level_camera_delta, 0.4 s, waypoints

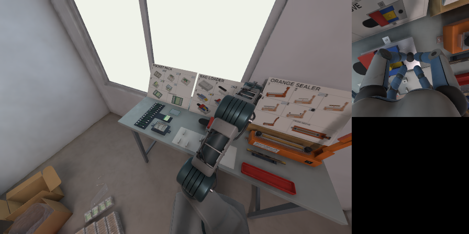R 372 578 491, 1 100 1, 2 1 -100, 32, tips 0 -26 157, 26 0 157, 0 26 157, -25 0 157. Base. Camera 1521, 0 71 70, 100 0 0

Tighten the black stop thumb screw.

R500434467516500475558t500472500i529500500m500529500r471500500 B500500500
